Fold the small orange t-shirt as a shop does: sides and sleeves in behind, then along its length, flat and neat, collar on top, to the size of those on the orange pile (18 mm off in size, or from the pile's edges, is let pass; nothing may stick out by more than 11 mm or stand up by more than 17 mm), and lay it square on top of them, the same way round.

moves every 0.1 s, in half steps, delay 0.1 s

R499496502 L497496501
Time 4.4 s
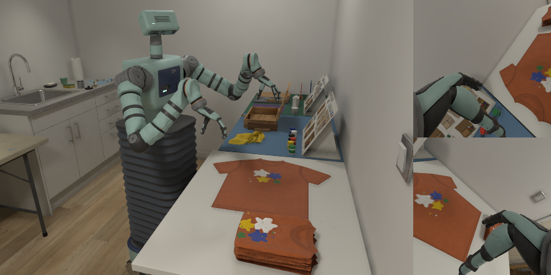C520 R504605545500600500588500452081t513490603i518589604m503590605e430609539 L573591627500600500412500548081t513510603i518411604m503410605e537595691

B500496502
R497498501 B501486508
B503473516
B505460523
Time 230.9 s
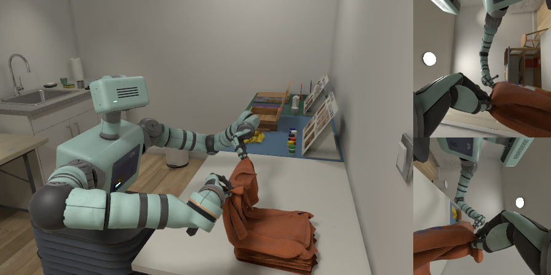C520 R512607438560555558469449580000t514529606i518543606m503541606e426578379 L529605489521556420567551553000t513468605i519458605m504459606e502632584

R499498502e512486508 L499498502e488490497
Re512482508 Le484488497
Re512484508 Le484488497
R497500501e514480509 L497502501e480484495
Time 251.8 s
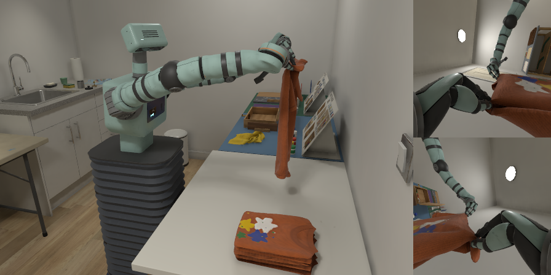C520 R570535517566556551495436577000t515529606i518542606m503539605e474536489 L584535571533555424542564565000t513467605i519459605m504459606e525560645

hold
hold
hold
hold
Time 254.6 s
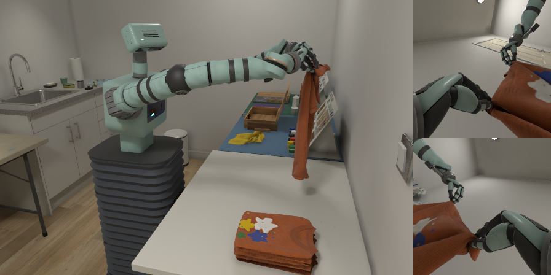C520 R590537516575555536532422554000t515529606i518542605m503539605e478539493 L604537570547555431500578562000t513467605i519458605m504459606e525561641

R520500500509516504500 L521500499494484508500
R515498501509514504500 L516500499495486506500
R508498502 L506498501
hold
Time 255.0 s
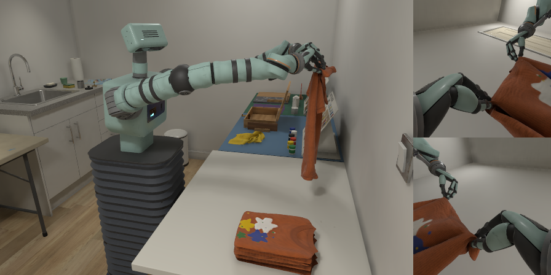C520 R595538516577556531540420544000t515529606i518542605m503539605e481540496 L610538569551556434488580558000t513467605i519458605m504459606e525559638

R495498502500502500500 L495496502500498500500
R493496501
hold
hold
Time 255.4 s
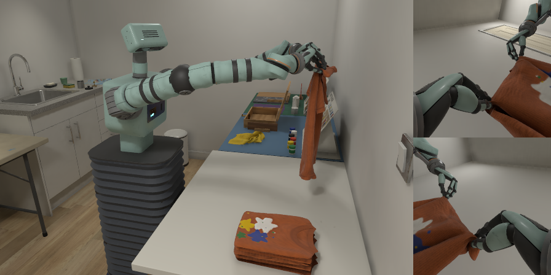C520 R595538516577556530541420544000t515529606i518542605m503539605e481540496 L610538569551556434487580558000t513467605i519458605m504459606e525559638

hold
R495498502
R495502502 L495502502
R497516501e509526500 L496516500e504522486
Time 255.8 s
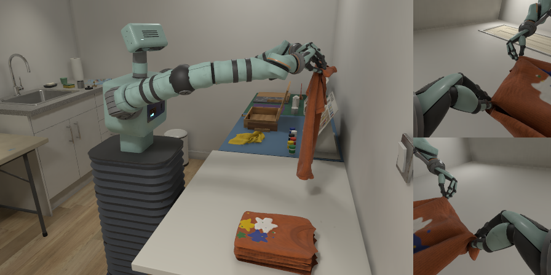C520 R595538516577556530541420544000t515529606i518542605m503539605e481540496 L610538569551556434488580558000t513467605i519458605m504459606e525559638

R498534499499500502500e511544492 L498534499501500503500e508548482
R500550500e508556482 L501550498e514570484
R500554500e507560477 L500554500e515580492
R497540501e504548478 L497540501e513566495
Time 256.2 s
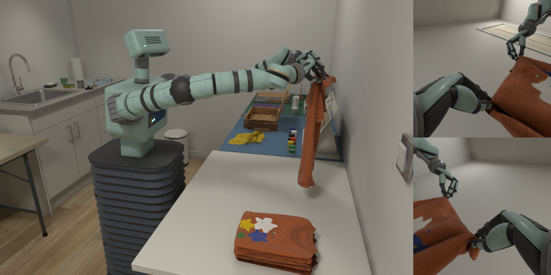C520 R596548515577557530542421544000t515529606i518542605m503539605e482548493 L611548569550557435486580559000t513467605i519458605m504459606e526570637

R492528503e504542482 L492528503e513556495
R489524504e505542485 L489524504e513556495
R489516504e506538487 L488516503499500497500e516550494
R490500502501500498500e503522493 L489502504e511530492
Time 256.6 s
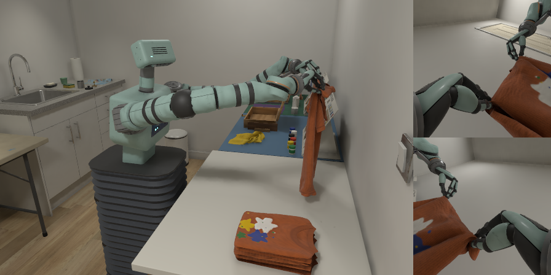C520 R596556515577557530542420544000t515529606i518542605m503539605e481558487 L611556569551557435487580559000t513467605i519458605m504459606e530585637

R492492503 L492492503
hold
hold
hold
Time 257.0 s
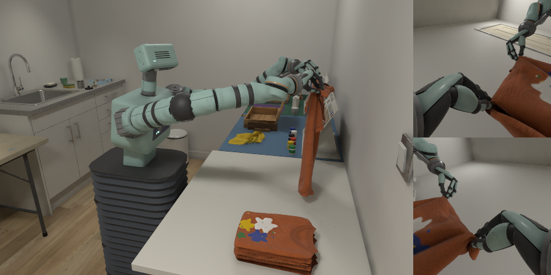C520 R595555516577556530541420544000t515529606i518542605m503539605e480559485 L610555569551556435487580559000t513467605i519458605m504459606e531589636

hold
hold
hold
hold
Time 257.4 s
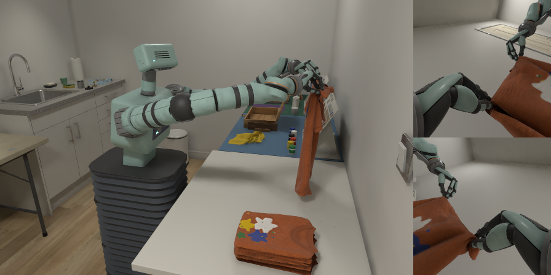C520 R595555516577556530541420544000t515529606i518542605m503539605e481560485 L610555569551556434487580558000t513467605i519458605m504459606e531589636

hold
hold
hold
hold
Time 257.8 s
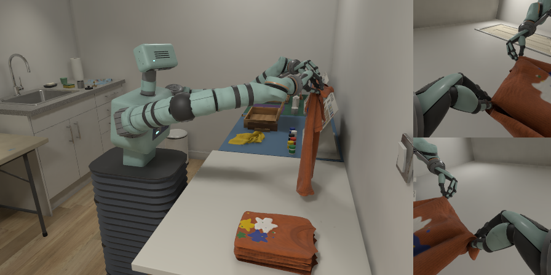C520 R595555516577556530541420544000t515529606i518542605m503539605e481560485 L610555569551556435487580559000t513467605i519458605m504459606e531589636

hold
hold
hold
hold
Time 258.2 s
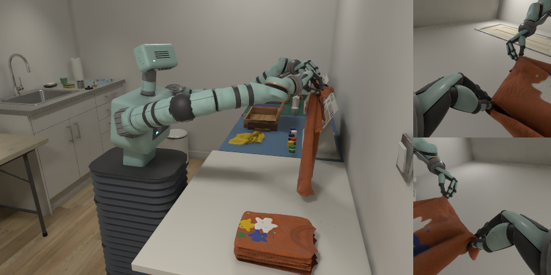C520 R595555516577556530541420544000t515529606i518542605m503539605e481560485 L610555569551556434487580559000t513467605i519458605m504459606e531589636

hold
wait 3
R509502495 L511500496
R522506490 L524506491
R527510489502502501500 L527508489499498502500
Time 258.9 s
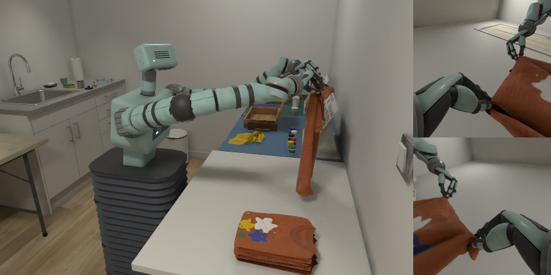C520 R596555515577556530541420544000t515529606i518542605m503539605e482560486 L611555569551556434487580558000t513467605i519458605m504459606e531588635

R525510490 L522510490
R517510492 L516510494
R508512497500502500500 L508510497498498499500
R500514500 L498514499501500498500
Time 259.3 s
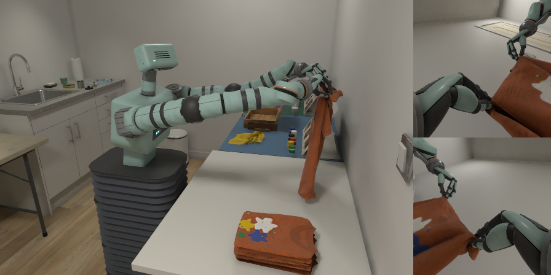C520 R603558513577556530542420543000t515529606i518542605m503539605e488564494 L618558566551556434486580558000t513467605i519458605m504459606e530580629

R493516501497498496500 L490516502504502497500
R482520505495492497500 L482518505502506496500
R472524507495490497500 L473524510503510495500
R467526509493488497500 L466526511505512494500
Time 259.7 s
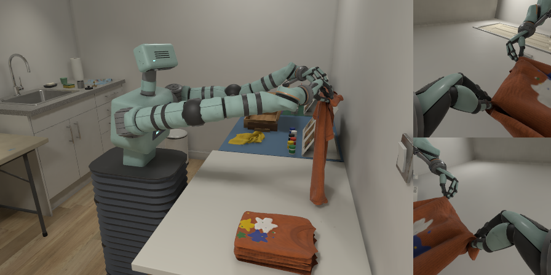C520 R602563513577556531540420546000t515529606i518542605m503539605e489567493 L617563566550556434489580559000t513467605i519458605m504459606e530583630

R463528509491486496500 L463528513505512494500
R460526510489484495500 L463528513506516492500
R462528511489484495500 L464528512506518487500
R464528510487482494500 L464530512507520486500
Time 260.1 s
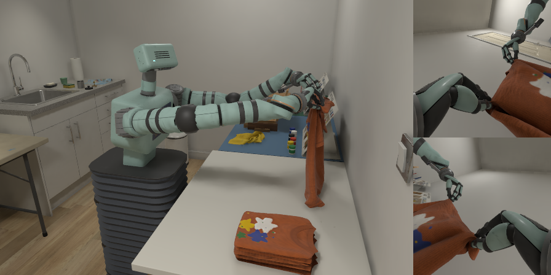C520 R595569514575556535532423555000t515529606i518542605m503539605e483569484 L610569568547556432499578563000t513467605i519458605m504459606e530595634

R463530509486480493500 L464530512509520486500
R462530511486478493500 L462530511509522486500
R460530510486478493500 L461530513509522486500
R459530512485478491500 L461528513507522486500
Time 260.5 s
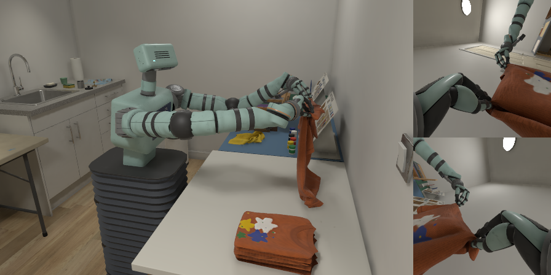C520 R588576516573555540519427566000t515529606i518542605m503539605e480572479 L603577570542555428517573566000t513467605i519459605m504459606e529602637

R459528512485478491500 L459530512508522484500
R460530510484478492500 L459530512509522485500
R459530512484478492500 L461530513509522485500
R459530512485478491500 L461530513508522484500
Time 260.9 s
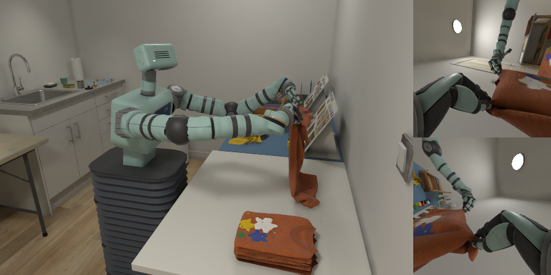C520 R579584519570555545503435576000t515530606i518542605m503538605e477575476 L594584573537555425536565567000t513467605i519459605m504459606e528608640

R459528512485480491500 L461530513508520484500
R461526513485482491500 L461528513508520484500
R462526511487482490500 L461526513508520484500
R462526511487482490500 L464526512506518483500
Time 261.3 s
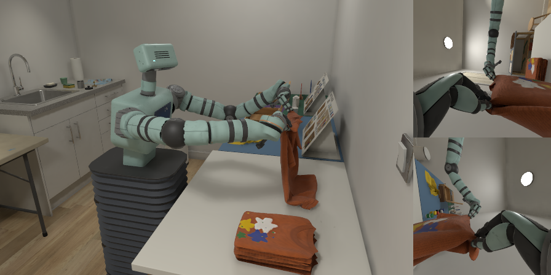C520 R571591521568556548486445582000t515530606i518542606m504537604e474577473 L586591575533555423554556563000t513467605i519459605m504459606e527613643

R464524510486482491500 L464526510505516485500
R466524511486484491500 L466524511507516486500
R466522511487484490500 L468520512507516486500
R469520510488486492500 L469520510504514486500
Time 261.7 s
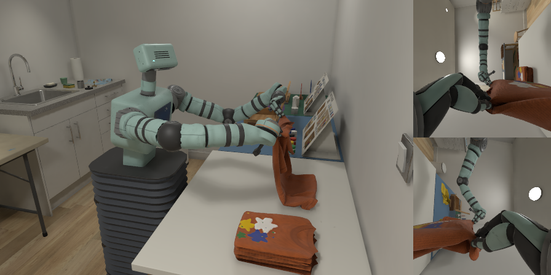C520 R564597523565555552471455585000t515530606i518542606m504536604e472578470 L578597577530555422568545558000t513467605i519459605m504459606e525618646

R470518508490486493500 L470520508503514488500
R472518509490486493500 L472518509505514489500
R474516508490488493500 L474516508505512489500
R474514508490490493500 L474516508505512489500
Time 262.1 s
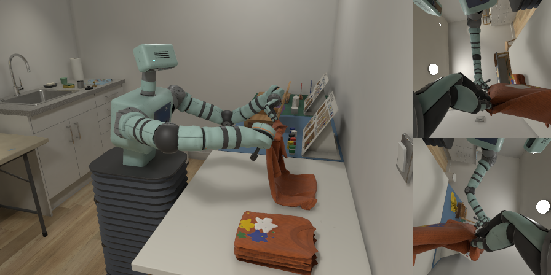C520 R557602525563555554459464584000t515530606i518542606m504536604e470579469 L572602579527555421578536552000t513467605i519459605m504459606e523621648

R474514508490490493500 L476514509503510488500
R475514506492488494500 L478514510502510490500
R477512507492490494500 L479512508504510491500
R479512508492490494500 L478512505504510491500
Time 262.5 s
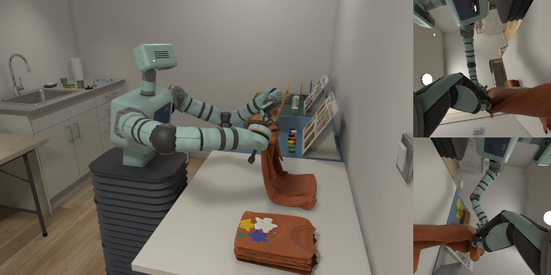C520 R552606526562556555451473583000t515530606i518543606m504536604e468579467 L567606580525555420584528546000t513467605i519459605m504459606e521624650

R480510506494490495500 L480510506503510493500
R485504504 L487506505
R495500502498498499500 L495498502501502498500
L497496501
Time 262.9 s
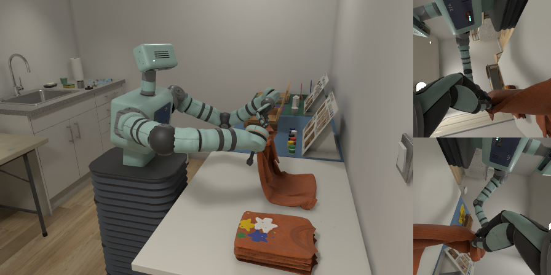C520 R549609527561556557445478581000t515530606i518543606m504536603e466579466 L564609581524556420588522542000t513467605i519459605m504459606e521625652

hold
R497496501
hold
L499496502
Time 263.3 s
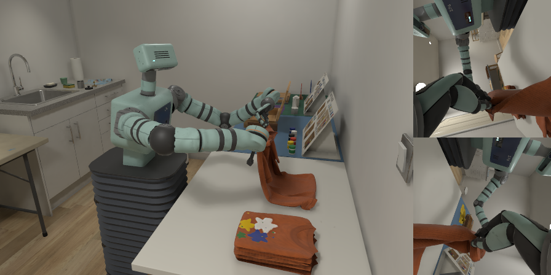C520 R549609527561556557445478581000t515530606i518543606m504536603e467579466 L564609581523556421588522541000t513467605i519459605m504459606e521625652

R500494500
hold
hold
hold
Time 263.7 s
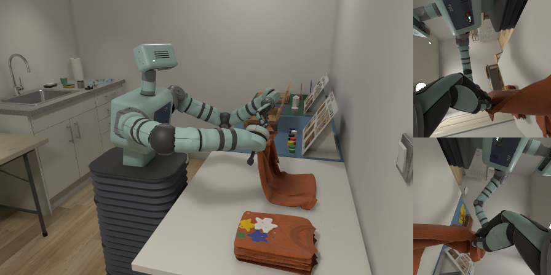C520 R549609527561556557445478581000t515530606i518543606m504536603e467579467 L564609581523556421588522541000t513467605i519459605m504459606e521625652

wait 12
R506486501503506504500 L506484501498496504500
R516474499506510505500 L516472499496490509500
R519468498508510506500e511490510 L521468499495488511500
R521466499510512507500 L521468499495488511500
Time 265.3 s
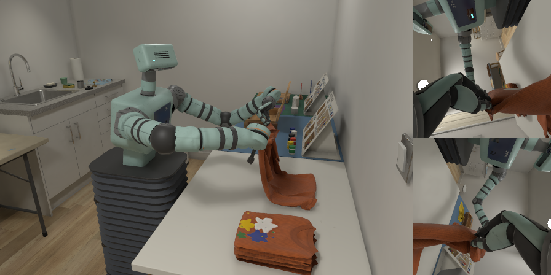C520 R550607527561556556448476582000t515530606i518543606m504536603e467578467 L565607581524556420587524543000t513467605i519459605m504459606e522623651

R522464499510514507500 L522464499497488512500
R524462500512514508500 L523462498497486512500
R526460501512516508500 L525460498494484513500
R529458500513516510500 L529458498493482514500
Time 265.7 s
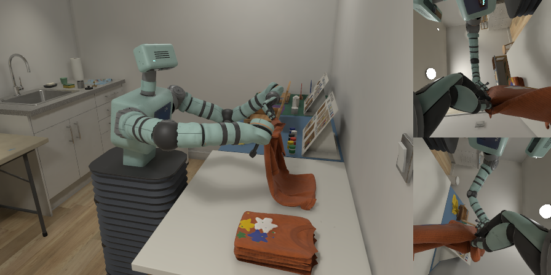C520 R557599526563556554458466584000t515530606i518543606m504536603e469576469 L571599580527556421579534551000t513467605i519459605m504459606e524619650

R531454499515518511500 L531454499492482516500
R534452498515520511500 L533450500494482517500
R536450499515520511500 L536448499494480517500
R538448500515522509500 L538446500493478519500
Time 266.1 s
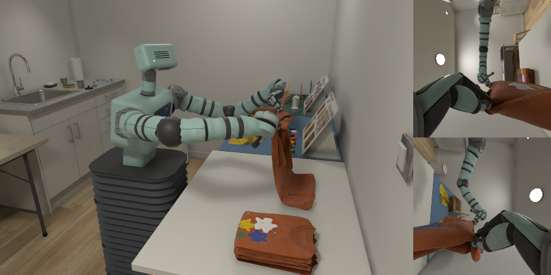C520 R564590526565556551474454585000t515530606i518542606m504536603e472574471 L579590580530555422567546559000t513467605i519459605m504459606e526613648

R541446502517522510500 L539446501491476520500
R541444502518524513500 L542444500491476520500
R540444503519526511500 L542444500492476518500
R540444503518526508500 L541444502490474517500
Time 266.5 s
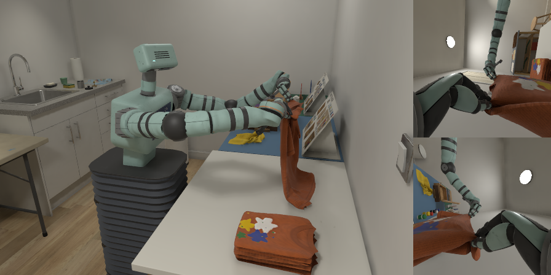C520 R574579526568556547493441581000t515530606i518542606m504536603e476571476 L589578579534556424548559565000t513467605i519459605m504459606e529604645

R540446503518526508500 L540446503490474517500
R540448505518524508500 L538446504490474517500
R539450507516524508500 L538448504491474515500
R537450506516524508500 L538452504491476515500
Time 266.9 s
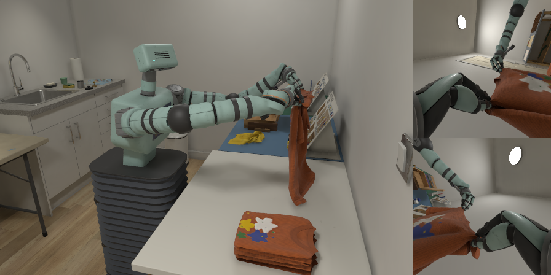C520 R584567526572556542512431571000t515530606i518542606m504536603e480567481 L599567580540556427526569567000t513467605i519459605m504459606e531596643

R533454505514522507500 L533456505491478515500
R531458504514520507500 L530458503491480514500
R529462505513520506500 L528462502490480511500
R525464503514522504500 L525464503491478509500
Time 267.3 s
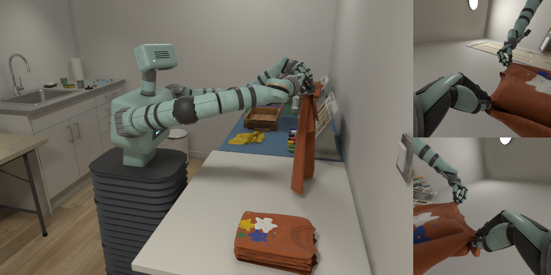C520 R593558527575556536527425560000t515531606i518543606m504536603e483562488 L608557581545556430507576565000t513467605i519459605m504459606e531587641

R522466504513522501500 L522466504492478507500
R521468503513522500500 L521468503490478507500
R518470504513520500500 L519472502490480507500
R517474501511518501500 L516474503490482507500
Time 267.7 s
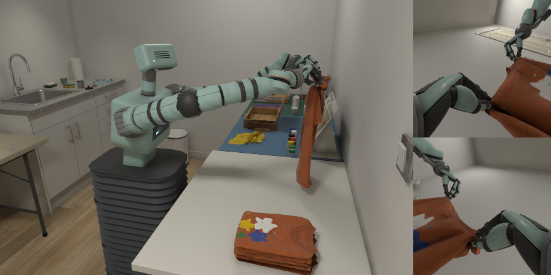C520 R599551528578554530538420546000t515531605i518543606m504536603e486558493 L614551581552554434492580559000t513467605i519459605m504459606e531582640

R508482502505512498500 L508482502494488504500
hold
R496498500500502500500
hold
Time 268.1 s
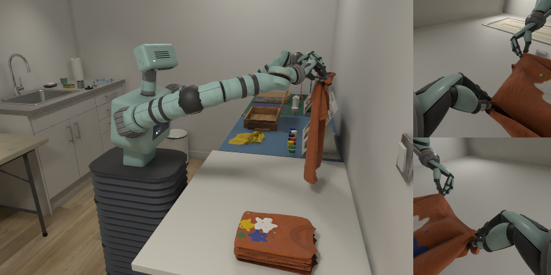C520 R602548528581553525541418539000t515531605i518543606m504536603e486557496 L617547582556553436484582554000t513467605i519459605m504459606e531581639

hold
hold
hold
L493498501
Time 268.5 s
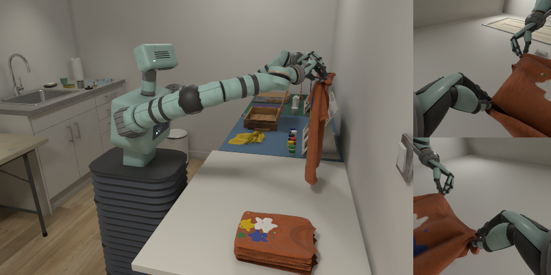C520 R602548528581553525542418539000t515531605i519543606m504536603e486557496 L617547582556553436484582555000t513467605i519459605m504459606e531581639

R493498501 L491498500
hold
hold
hold
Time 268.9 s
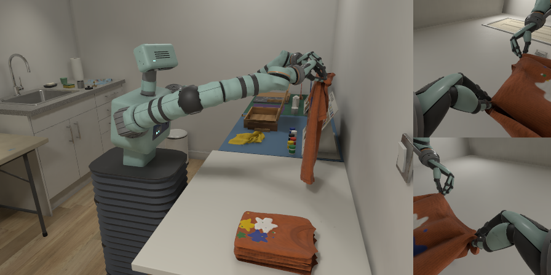C520 R602548528581553525542418539000t515531605i519543606m504536603e486556496 L617548582556553436484582555000t513467605i519459605m504459606e531582640

hold
hold
hold
hold
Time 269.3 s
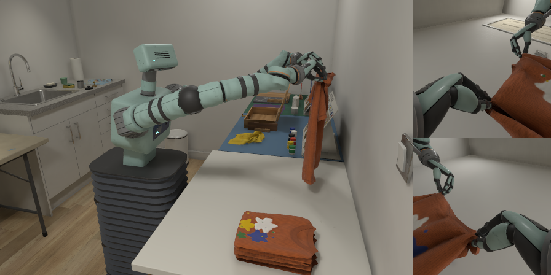C520 R602548528581553525542418539000t515531605i519543606m504536603e486556496 L617548582556553436484582555000t513467605i519459605m504459606e531582640

hold
hold
hold
hold
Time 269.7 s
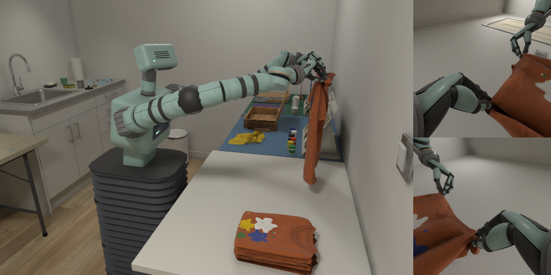C520 R602548528581553525542418539000t515531605i519543606m504536603e486556496 L617548582556553436484582555000t513467605i519459605m504459606e531582640

hold
hold
hold
hold
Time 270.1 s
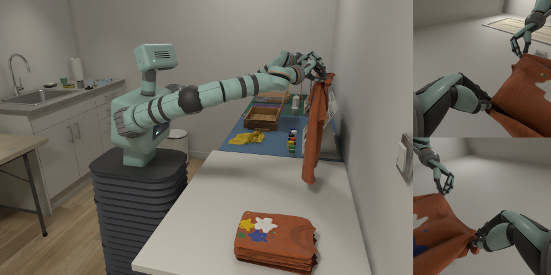C520 R602548528581553525542418539000t515531605i519543606m504536603e486556496 L617548582556553436484582555000t513467605i519459605m504459606e531582640

hold
hold
hold
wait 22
R491506496498496499500 L492506498501502498500
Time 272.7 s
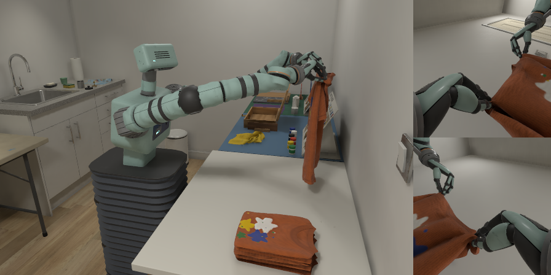C520 R602548528581553525542418539000t515531605i519543606m504536603e486556496 L617548582556553436484582555000t513467605i519459605m504459606e531582640

R487516490497492501500 L487516494504506497500
R486520487497492501500 L485518491505508498500
R484516488496492500500 L484518488505508498500
R482516487494490499500 L483516490504510497500
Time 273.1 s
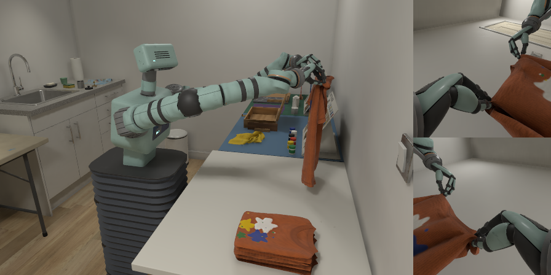C520 R601551526580554528540419542000t515531605i519543606m504536603e486559493 L615551580554554436487581557000t513467605i519459605m504459606e531584640

R480514486494488499500 L480516491504510495500
R478516485492486498500 L479516488505512494500
R475514484490486498500 L476514485507514494500
R474514481490486498500 L474514481508516493500
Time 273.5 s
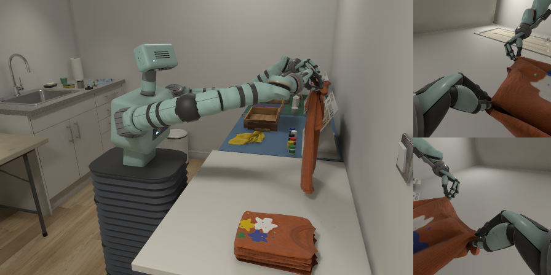C520 R597555523577555532535421550000t515531605i519543606m504536603e484562489 L612555577551554433495579561000t513467605i519459605m504459606e531587639

R472516480488484497500 L470514479509516491500
R470516479488482497500 L469516481507516490500
R467518480488482497500 L468518483507518490500
R464520483487482494500 L466520484508520488500
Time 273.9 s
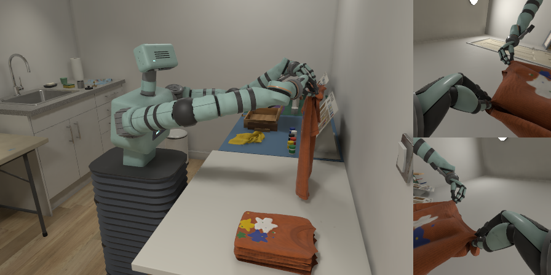C520 R592560518575556536527425560000t515531605i519543606m504536603e482564485 L607559573546555431507576565000t513467605i519459605m504459606e531589638

R463522485486480493500 L463520485509520486500
R460524486486480493500 L461524488509520486500
R460526490486480491500 L461526493509520486500
R461528497486480491500 L463528498509520486500
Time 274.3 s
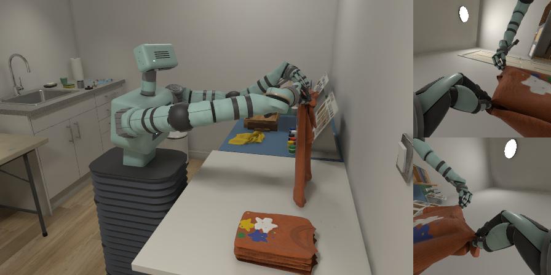C520 R584565514572556541514430571000t515531605i519543606m504536603e479566480 L599565569541555428525570567000t513467605i519459605m504459606e531593637

R464530507486480491500 L464530505507520486500
R466532511486480491500 L465532513507520486500
R465532514485480491500 L465534514507520486500
R464534516486480491500 L465534514507520486500
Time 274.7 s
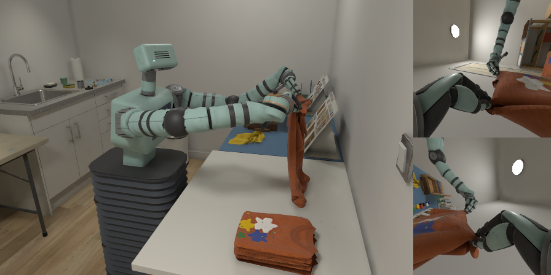C520 R577572515570555546498438578000t515531605i519543606m504536603e476569476 L592572569537555425542562566000t513466605i519459605m504459606e530599638

R464534516486480491500e497504496 L464534516507520486500
R465536514486482493500e497502496 L466536517507518486500
R465534514486482491500e496512494 L466536515507518486500
R466534515488482492500 L467534513506518487500
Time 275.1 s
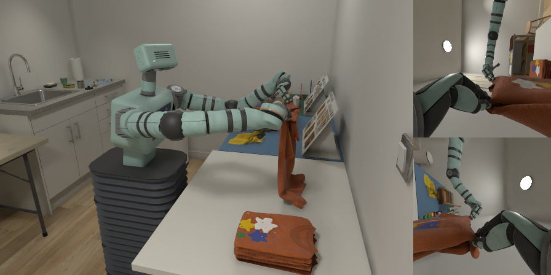C520 R569581518567555550482447583000t515532605i519543606m504536603e474571474 L584581572532555423558553562000t513466605i519459605m504459606e529606641

R469534514488484492500 L469534514506516487500
R470532512488486492500 L469532514506514487500
R470530512490488493500 L470530512503512488500
R470528512490488493500 L472528513503512488500
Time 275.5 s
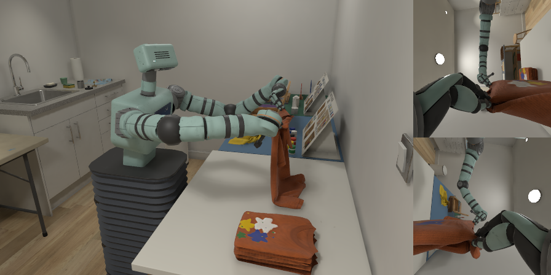C520 R563589521564556553469456584000t515532605i519543606m504536603e471573471 L578589575529556422570543557000t514466605i519458605m504459605e527612644

R473528511490488493500 L474528512505512489500
R474526512492490494500 L477526511504510491500
R475524510492490494500 L477524511502510490500
R478522510492490494500 L477524511502510490500
